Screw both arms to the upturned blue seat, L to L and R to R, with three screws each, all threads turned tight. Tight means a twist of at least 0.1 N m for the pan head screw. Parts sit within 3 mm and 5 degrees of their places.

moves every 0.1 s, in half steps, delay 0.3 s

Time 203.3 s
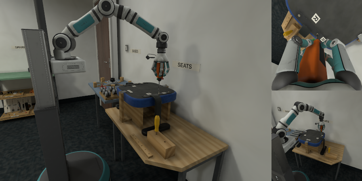C518 R547550517498600494595503532040t500472645i523499644m503523643r473518645l473487646e457443512

R497506499
R497510499
R497512499
R497514499
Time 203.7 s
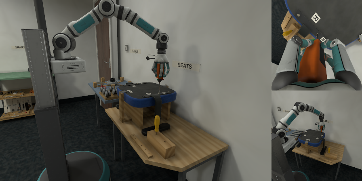C518 R548551517499600494595503532040t500472645i523500643m502523643r473517645l473487646e457443512

hold
hold
R497514499i467507475m488466474l540515470
hold
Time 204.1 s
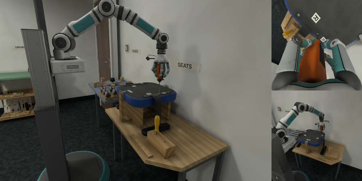C518 R548551517499600494595503532040t500472645i523500643m501523643r472517645l473486646e457444512

Ri465504475m490465474r535473472l539519470
hold
hold
hold
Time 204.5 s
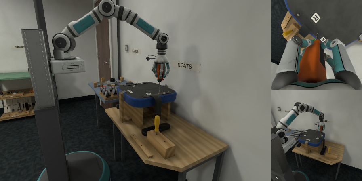C518 R548551517498600494595503532040t500472645i523500643m501523643r472517645l473486646e458444512

Rr533472471l540516470
hold
hold
R494512499i465506474m488465473r532471471
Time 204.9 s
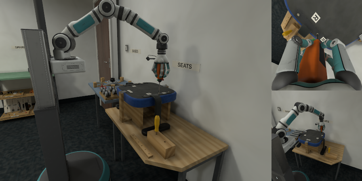C518 R548551517499600494595503532040t500472645i523499643m503523643r474518645l473488646e458444512

R494514499
hold
hold
hold
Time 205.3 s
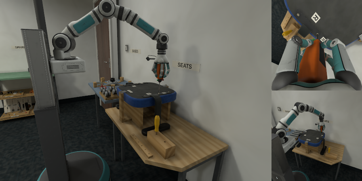C518 R548551517499600494595503532040t500472645i523499643m502523643r474518645l473488646e458444512

Ri465507475m487466474r531471472l540515471
R496514498
hold
hold
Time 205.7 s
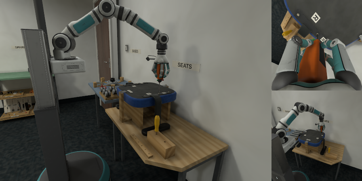C518 R548552517499600494595503532040t500472645i523499643m502523643r474518645l473488646e458444512

hold
hold
R496514501
hold
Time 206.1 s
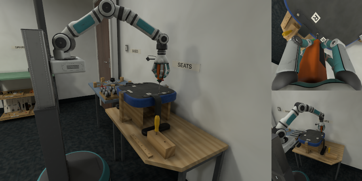C518 R548552517499600494595503532040t500472645i523499643m502523643r473518645l473487646e458445512

R494512499i466508475r531471472l540514471
hold
hold
hold
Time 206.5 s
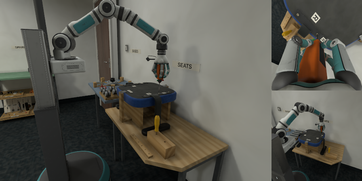C518 R548552517499600494595503532040t500472645i523499643m502523643r473518645l473487646e458445512

hold
Ri465511474m484467473r528469472l541511471
Ri465513472m482468472r525467472l541509471
hold
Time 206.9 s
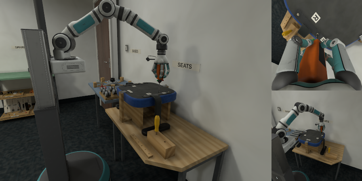C518 R548552517499600494594503533039t500471645i524498644m504523643r475519645l473488646e458444512

Ri465514472m481469472r524467472l541507471
hold
Rt501530482i465515472m480469472r523466472l541507471
hold
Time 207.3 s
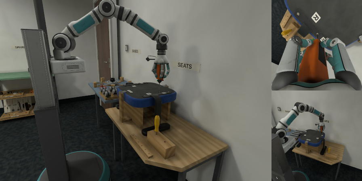C518 R548552517499600494594503534039t500471645i524497644m506522643r477520645l473489646e458444512

R494506499t501530482r523466472l541506471
R494500499
R494496499500502500500
R494492499500498500500t501530482i466516471m480470472r522466472l542505471
R494490499500492500500
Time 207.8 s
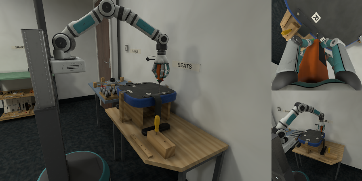C518 R548552517499600494594503535039t500471645i524497644m505522643r476519645l473489646e458444512

R494488499500486500500
R496486501500484500500
R497482499500486500500t501529483i467513473r525467472
R499476498502492499500
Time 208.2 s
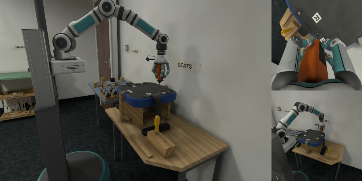C518 R548552517499600494591503542040t500472645i524500643m503523643r474518645l474487646e457443512

R499470498501496497500t500530482i466502475m491465474r536474472l539521469
R499470498
hold
Ri465504475r534473472l540517470
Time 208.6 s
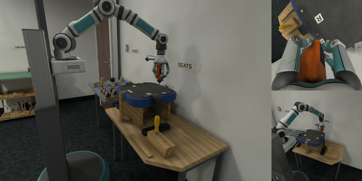C518 R547552517499600494586504551041t500472645i522502643m499524642r471516645l473485646e456442512

hold
Ri465506474m487466473r531471472l540515470
hold
R497488499500504500500i465507473l540515470
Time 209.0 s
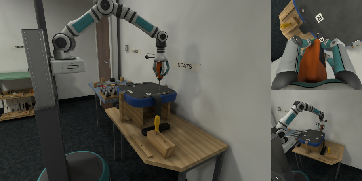C518 R547548517500600494586503551040t500472645i523499643m502523643r474518645l473488646e456442512

R497476499500508500500
R498466494500510500500
R499460484498512501500i465508474r530470472l540514471
R500466460498512501500
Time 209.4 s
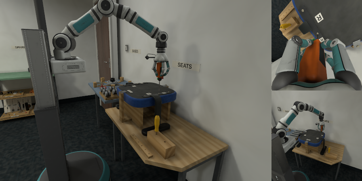C518 R548547517500600494587503549040t500472645i523499643m502523643r474518645l473487646e455441512

R498478432
R496488402
R496492381i466509474m487467474l540513471
R497492371
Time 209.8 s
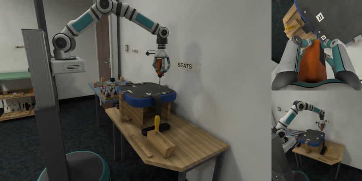C518 R548541513499600493590504543040t500472645i523500643m502523643r473517645l473487646e454440510

R497492368
R497492368
R497492368
R497492371m487467474r530470472l541513470
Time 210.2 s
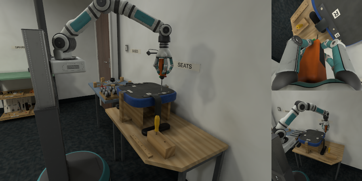C518 R547540486499600494591504542040t500472645i523501643m501523643r472517645l473486646e454439497

R497496371
R496508381
R497524400
R497548426
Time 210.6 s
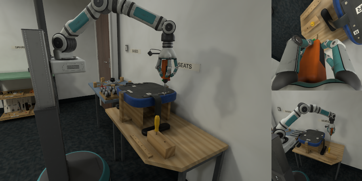C518 R547539461499600494591504542040t500472645i523501643m501524642r472517645l473486646e454442488

R498572449
R497594473
R498612489
R497616499
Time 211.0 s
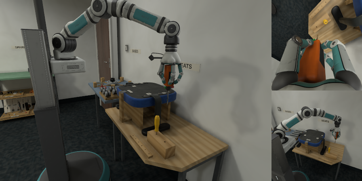C518 R547547437499600494591504542041t500472645i522502643m499524642r471516645l473485646e458454476

R497606502
R497592502
R497582502
R497568502
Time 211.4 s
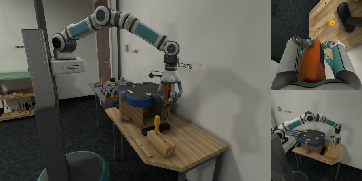C518 R547572434498600494591504542041t500472645i522502643m499524642r471516645l473485646e463466474

R497548502
R498524501
hold
hold
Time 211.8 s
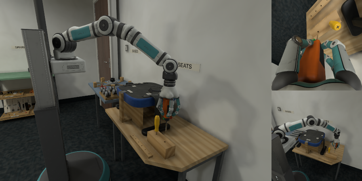C518 R547589435499600494591504542041t500472645i522502643m499524642r471516645l473485646e466476473

hold
hold
hold
hold
